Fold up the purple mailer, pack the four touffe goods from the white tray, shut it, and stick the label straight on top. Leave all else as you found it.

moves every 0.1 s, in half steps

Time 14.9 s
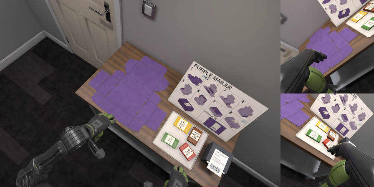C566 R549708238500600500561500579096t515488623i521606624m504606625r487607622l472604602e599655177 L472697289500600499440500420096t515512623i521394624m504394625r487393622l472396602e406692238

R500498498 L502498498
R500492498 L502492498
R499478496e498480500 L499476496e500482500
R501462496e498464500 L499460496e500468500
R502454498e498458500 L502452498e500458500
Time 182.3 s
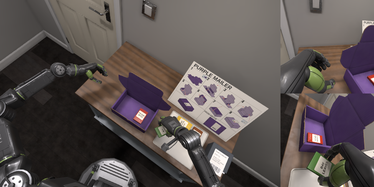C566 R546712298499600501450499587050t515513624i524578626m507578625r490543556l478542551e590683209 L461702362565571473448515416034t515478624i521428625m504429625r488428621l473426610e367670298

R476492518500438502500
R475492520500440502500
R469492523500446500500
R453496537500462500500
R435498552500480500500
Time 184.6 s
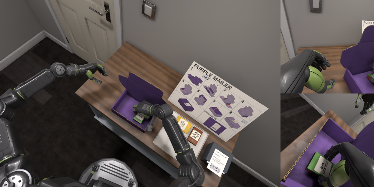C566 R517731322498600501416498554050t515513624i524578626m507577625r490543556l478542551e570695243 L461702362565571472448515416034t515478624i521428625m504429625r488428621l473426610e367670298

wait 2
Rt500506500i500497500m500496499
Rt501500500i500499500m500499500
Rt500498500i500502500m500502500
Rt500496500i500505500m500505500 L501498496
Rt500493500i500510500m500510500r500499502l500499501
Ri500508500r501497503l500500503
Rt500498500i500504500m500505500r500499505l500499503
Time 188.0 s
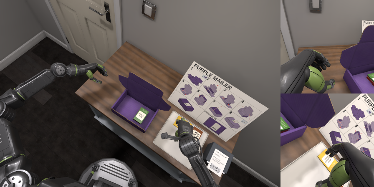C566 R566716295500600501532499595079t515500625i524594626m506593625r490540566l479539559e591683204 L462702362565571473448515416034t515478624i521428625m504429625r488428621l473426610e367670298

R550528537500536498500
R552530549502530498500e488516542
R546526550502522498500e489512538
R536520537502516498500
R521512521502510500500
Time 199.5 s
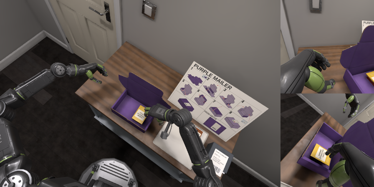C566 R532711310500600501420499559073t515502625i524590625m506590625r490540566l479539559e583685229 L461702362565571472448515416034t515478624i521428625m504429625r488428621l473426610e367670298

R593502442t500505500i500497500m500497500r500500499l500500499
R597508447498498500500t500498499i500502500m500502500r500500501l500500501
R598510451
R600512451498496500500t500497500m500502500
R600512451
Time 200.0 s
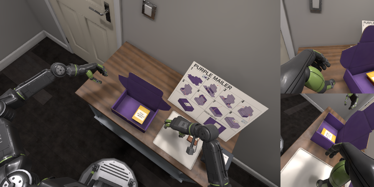C566 R562713294500600500420500559072t515504624i524590625m506590625r490540566l478539560e590683209 L462702362565571472448515416034t515478624i521428625m504429625r488428621l473426610e367670298

R598510451500498500500
R595512460500496500500
R589518473
R576526497500498502500e498502516
R565534527e493508548
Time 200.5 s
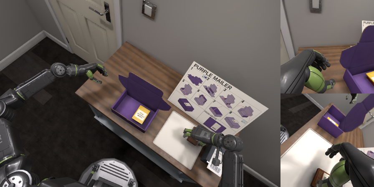C566 R587719286499600501418499558072t515503625i524590625m506590625r490540566l478539560e592681203 L462702362565571473448515416034t515478624i521428625m504429625r488428621l473426610e367670298

R550534539500498500500
R535526535
R521516521
R507504507
hold
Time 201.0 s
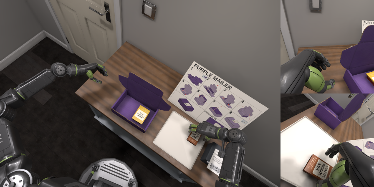C566 R596725293499600501418498557072t515503625i524590625m506590625r490540566l478539560e589683214 L462702362565571472448515416034t515478624i521428625m504429625r488428621l473426610e367670298

hold
hold
hold
hold
R498498500 L498500498
hold
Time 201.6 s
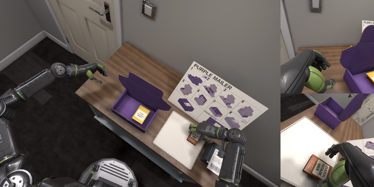C566 R596725293499600501418499557072t515503625i524590625m506590625r490540566l478539560e589683214 L462702362565571472448515416034t515478624i521428625m504429625r488428621l473426610e367670298

hold
L498496500
hold
R498500498
R500508500
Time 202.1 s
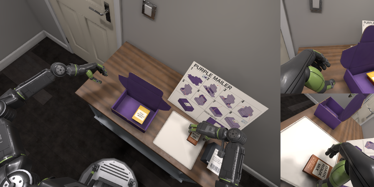C566 R596726294499600501418499557072t515503625i524590625m506590625r490540566l478539560e589683214 L461702362565571472448515416034t515478624i521428625m504429625r488428621l473426610e367670298

R500520500
R500530498
R500534498
R500526498
R500516498
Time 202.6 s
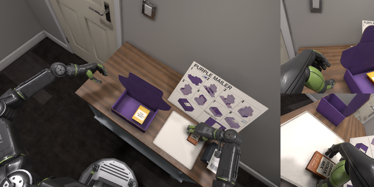C566 R597734294499600501418499557072t515503625i524590625m506590625r490540566l478539560e588686215 L461702362565571472448515416034t515478624i521428625m504429625r488428621l473426610e367670298

hold
hold
Rt500505500i500494500m500494500
Rt500511500i500488500m500488500
Ri500488500m500488500
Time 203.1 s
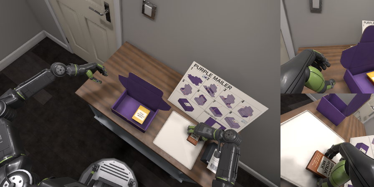C566 R597734294499600501418499557058t515509625i524582625m506582625r490540566l478539560e588687215 L461702362565571473448515416034t515478624i521428625m504429625r488428621l473426610e367670298

Rt500510500i500495500m500495500
Rt500499500i499500500m501500500
Rt500504500i500498500m500499500r500500499l501500499
Rt501508499i500495500m500495499r500500497l501500497
Rt501511499i500494500
Rm500495499r500500497
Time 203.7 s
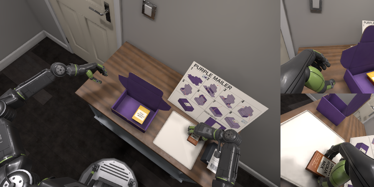C566 R597734294499600501418499557054t515512624i524580626m506580625r490540563l479539557e588687215 L461702362565571472448515416034t515478624i521428625m504429625r488428621l473426610e367670298

Rt500512499i499493499m500493499r500500497l501500497
hold
Rr500500497
Rt501512499r500500497l500500498
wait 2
Rr500501498l500501498
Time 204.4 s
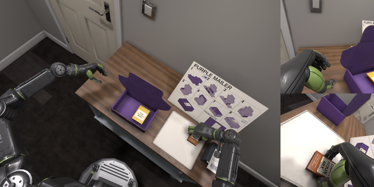C566 R597734294499600501418499557053t515511625i524579625m507579625r490540558l479539553e588687215 L461702362565571473448515416034t515478624i521428625m504429625r488428621l473426610e367670298

hold
R498494498
R498486498
R500474500r499501499l500501499
R500464500
R500460498
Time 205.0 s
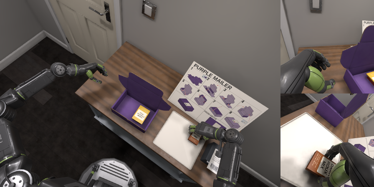C566 R597729294499600501418499557053t515511625i524579625m507579625r490541556l478541551e589685215 L461702362565571472448515416034t515478624i521428625m504429625r488428621l473426610e367670298

R497466496r500502499l500501500
R498480498
R500492498
hold
hold
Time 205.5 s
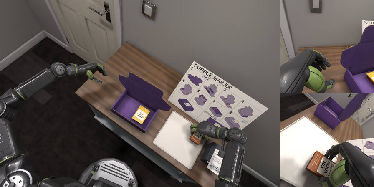C566 R597725294499600501418499557053t515511625i524579625m507579625r490543556l478542551e589684215 L461702362565571473448515416034t515478624i521428625m504429625r488428621l473426610e367670298

R490486489
R478474477
R456468464
R437466455e515482437 L497498496
R425470458
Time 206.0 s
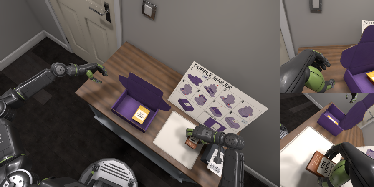C566 R586718286500600501418499557053t515511625i524579625m507579625r490543556l478542551e592681204 L461702362565571472448515416034t515478624i521428625m504429625r488428621l473426610e367670298

R419474473500500502500
R412478505
R408482534500498502500
R404484546
R404484550502498500500
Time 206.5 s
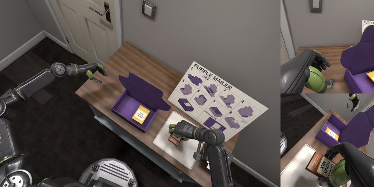C566 R561714292498600501417498556053t515511625i524579625m507579625r490543556l478542551e591682206 L461702362565571472448514416034t515478624i521428625m504429625r488428621l473426610e367670298

R404484548502498500500
R406486548500498500500
R409488552500498500500e473506577
R411492555e467502580
R414494561
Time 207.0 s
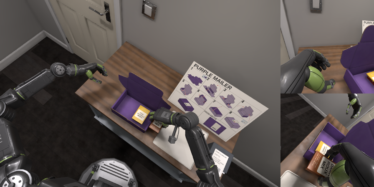C566 R535711307498600500416499554053t515511625i524579625m507579625r490543556l478542551e584685227 L461702362565571473448515416034t515478624i521428625m504429625r488428621l473426610e367670298

R417500565502500500500
R422506562
R431516553
R451536536
R472554518
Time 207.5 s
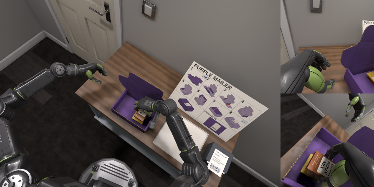C566 R517717322499600500416499554053t515511625i524579625m507579625r490543556l478542551e572688245 L461702362565571472448515416034t515478624i521428625m504429625r488428621l473426610e367670298

R490554503
R498542498
R502526498
R502514498
R502506498
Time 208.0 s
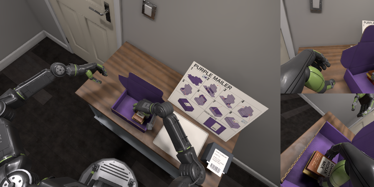C566 R516727322499600501416498554053t515511625i524579625m507579625r490543556l478542551e570693244 L461702362565571472448515416034t515478624i521428625m504429625r488428621l473426610e367670298

hold
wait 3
R503498495 L503496495
hold
R503498495
hold
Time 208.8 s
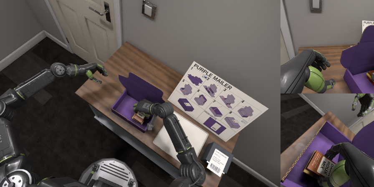C566 R517727322499600501416498555053t515511625i524579625m507579625r490543556l478542551e570693244 L461702362565571472448515416034t515478624i521428625m504429625r488428621l473426610e367670298

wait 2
Rt500506500i500497500m499497500
Rt500501500i500500501m500499500
Rt500498500i500502500m500502500
Rt500496500i500504500m500504500
Rt500493500i500508500m500509500r500499502l500499501
Ri500508500r500497503l500500503
Rt500498500i500505500m500505500r500498506l500499503
Rr500499504l501498506
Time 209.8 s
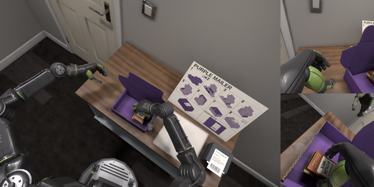C566 R517727322499600501416498555070t515504625i524589626m506589626r490540559l478541553e570693244 L461702362565571472448515416034t515478624i521428625m504429625r488428621l473426610e367670298

Rr500500503
Rr500500502l500500503
R500492498r500500502l500500502
R500484498r500500502
R498476498502506500500t500511500i500490500m500488500r500500503l501499502e505486503
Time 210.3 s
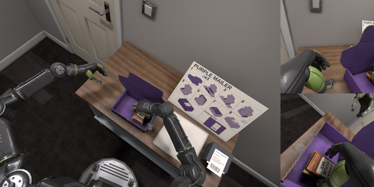C566 R517725322499600501416498555069t515505625i524589626m506589626r490540563l478540558e570692244 L461702362565571472448515416034t515478624i521428625m504429625r488428621l473426610e367670298

R492470501502520500500r500500503e507482503
R482472505500536498500t500510500i500490500m500488500
R473480506500552498500t500510500i500488500m500487500
R469484509500560498500t500509500i500488500m500489500
R469486509500564500500t500510500i500494500m500494500
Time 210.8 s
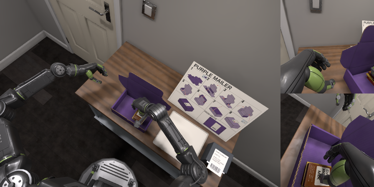C566 R511720324500600500442500581035t515520625i524572626m506570626r490540566l479539560e570689246 L461702362565571472448515416034t515478624i521428625m504429625r488428621l473426610e367670298

R471492508502564500500t500500499i500498499m500498499
R475500506504564499500t500505499i500495499m500496499r500500499l500500499
R478506503506564499500t500503500i500497500m500499500r500499500l500500499
R480508501506564499500t500505500i500498500m500498500r500500499
R480508501506564499500t500508498i499497499m500497499r500500498l500501498 L511498504
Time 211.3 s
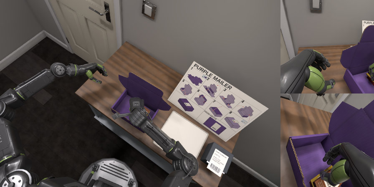C566 R504721326501600502499498600024t515527624i524566625m506566625r490540566l479539559e562692252 L461702362565571472448515416034t515478624i521428625m504429625r488428621l473426610e367670298

R480508503506564499500t500501500i499500500m500501500r500500501l500500501 L525502517500498500500
R482516503504556499500t500499500i500501500r500500501e446512530 L541508534500496500500
R486528502504546499500e453512523 L560512552500494500500
R492540501502532500500 L571512554500494500500
R496550499 L571510546500496500500
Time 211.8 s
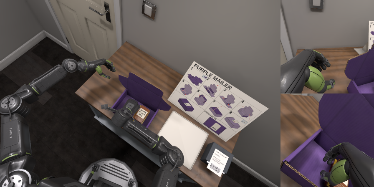C566 R500728327502600504545495589024t515528624i524567625m506566625r490540566l478539560e549697258 L474705373566571474451514414034t515478624i521428625m504429625r488428621l473426610e382672306

R499546496 L566506525500496500500
R501534494 L560500493
R499520496502500500500 L549496475e517490506
R499512496 L536496472e506486501
R500514498 L523498480
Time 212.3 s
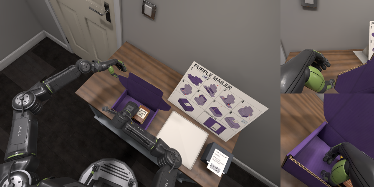C566 R499735327502600505546494588023t514529623i524567625m506567625r490540566l478539560e548701257 L489706372566571475452514413034t515478624i521428625m504429625r488428621l473426610e392671309

R502514500t501498501 L511500492
hold
R504514497t503497502 Lt502500500
Rt504497502 Lt503500500
hold
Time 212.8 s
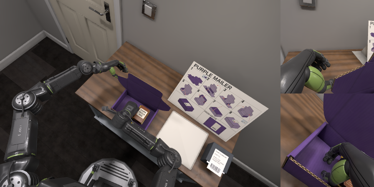C566 R499735327502600505546495589024t513528624i524567625m506567625r490540566l478539560e548701257 L490706372566571475452514413034t514477624i521428625m504429625r488428621l473426610e392671309

Rt504497501 L502498498
Rt504497501 L499498496t501507500i500494500m500494500r500494500l500494500
Rt505497501 L494498489t501509500
L487498478t501509500
L481500466t501507500
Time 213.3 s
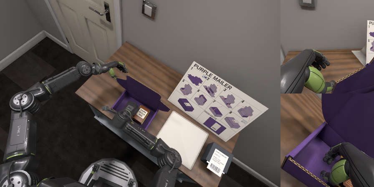C566 R499735327502600505546495589024t514528624i524567625m506567625r490540566l478539560e548701257 L489706369566571475452514413045t516483624i521423625m504423625r488423621l473421610e389671309

Rt505497501 L480504460500502500500
L485504466
L490504475t500503501
Rt506497501 L498500486
Lt499504501
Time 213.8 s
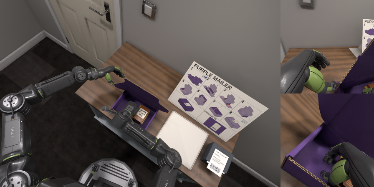C566 R499735327502600505546495589024t514528624i524567625m506567625r490540566l478539560e548701257 L485707362566571475452514414046t516484625i521423625m504423625r488422621l473421610e382670306

hold
Rt506496501 Lt499503500
L501500494t499503500
L502500484
L506500473t499503500
L517494463e494474499
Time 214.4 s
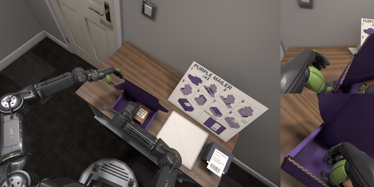C566 R500735327502600505546495589025t514527624i524567625m506567625r490540566l478539560e548701257 L485707360566571475452514414046t515484625i521422625m504423625r488422621l473421610e381669306

L526488460e500464502
Rt507497501 L530486469
Rt507497502 L529486480t502497500i500505500m500504500r500505500l500503500
L527486488t503495500
L523486493i500505500m500504500r500505500l500504500
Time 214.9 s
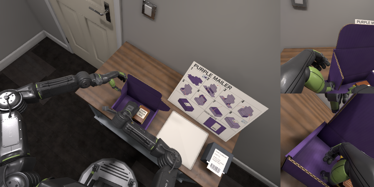C566 R500735327502600505546495589024t515528624i524567625m506567625r490540566l478539560e548701257 L491705353566571475452514414043t512483624i521425625m504425625r488424621l473422610e383662307

Rt507496501 L523490489t503495500i500505500m500504500r500505500l500504500
L522492487t502495500i500501500m500504500r500505500
L521494489t502495500i500499500m500504500r500505500l500504500
L521494491t502495500m500499500r500505500l500504500
L519496493t503495500m500499500r500505500l500504500
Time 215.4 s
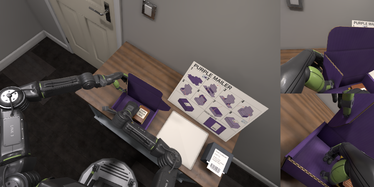C566 R500735327502600505546495589024t515527625i524567625m506567625r490540566l478539560e548701257 L497703350566571475452514414034t512477624i521427626m504430625r488433621l473428610e387658308

L518498495t503498500r500505500l500505500
L518498497t503493498i500505499m500503499r500501500l500502500
Rt507496500 L516498498t503492498
L514498498t503492498i500505499
L512498498t503493499i500503500m500502500r500501500l500501500
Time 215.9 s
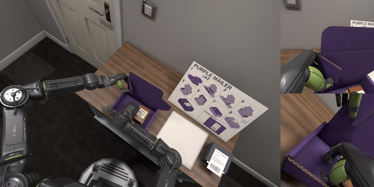C566 R500735327502600505546495589025t515527624i524567625m506567625r490540566l478539560e548701257 L501703349566571475452514414024t513471623i521431625m504431624r487434622l473432610e390657309

L508498501
L506498501i500502500
L506500501t502496499i500503499m500502500r500502499l500502500
L506498501t502494499i500504499m500503500
Rt507496502 Ll500502500
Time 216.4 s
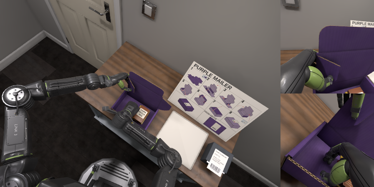C566 R500735327502600505546495589025t515527624i524567625m506567625r490540566l478539560e548701257 L503703350566571474452514414018t514467623i521435624m504434624r487436621l473434610e391657309

L502498500t502493499i500503500m500502500
Lt501492498i500504500m500502500l500502500
Lt501491497i500505499m500503499
Rt507496501 Lt501491497i500506498m500503499l500502500
Lt501491497i500506498m500503499l500502500
